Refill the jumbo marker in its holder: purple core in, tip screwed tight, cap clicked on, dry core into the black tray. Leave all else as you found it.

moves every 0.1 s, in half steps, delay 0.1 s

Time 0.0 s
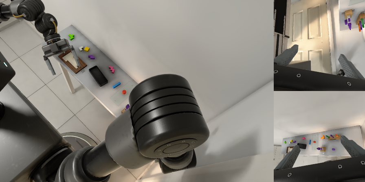C565 R543678312516571569579532448110e514570268 L440708368540552425592476532110e351684422

hold
R500496500 L500496500
R500484500e500484500 L500484500e500484500
R500466500e500466500 L500466500e500466500
R500450500e497452500 L500450500e500452500
R498442499e488446498 L498442499e502448501
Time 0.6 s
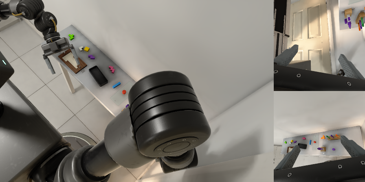C565 R543674313516571569579532448110e513564268 L440703368540552425592476532110e351678422

R498448499e493450499 L498448499e502452501
R500452500e497454500 L500452500e500454500
R500456500e500456500 L500456500e500456500
R502458501e502458501 L502458501e500456500
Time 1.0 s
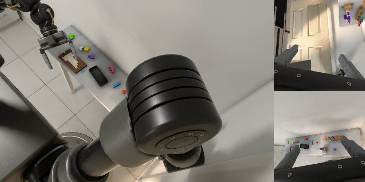C565 R542663312516571569579532448110e512554268 L440693368540552425592476532110e351668422

R500458500e503458500 L500458500e500456500
R500458500e503458500 L500458500e500458500
R500462500e508460499 L498464499e498460499
R500476500e514472502 L498476499e500470497
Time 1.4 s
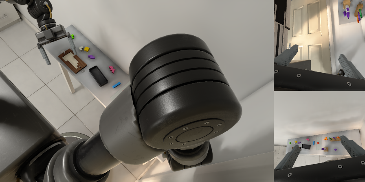C565 R543655312516571569579532448110e513546268 L440684368540552425592476532110e351660422

Re512490502 L501492498
hold
hold
hold
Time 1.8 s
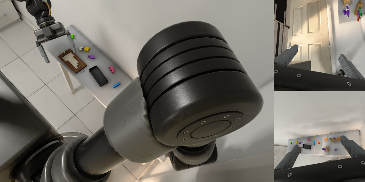C565 R543653312516571569579532448110e514544268 L440683368540552425592476532110e351659422

R498498499 L497498500
B499500500
B490500501
B475500502
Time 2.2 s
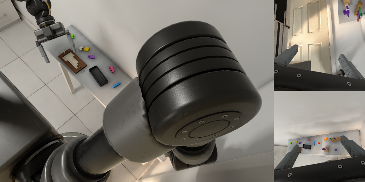C565 R542653312516571568579532448110e513544267 L439683367540552425592476532110e350658421

B461500503
B453500503
B455500504
B465500503
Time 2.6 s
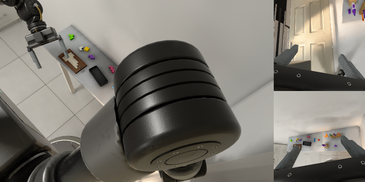C565 R531653301516571569579532448110e502544255 L428682356540552425592476532110e337658408

B482500502
hold
hold
hold
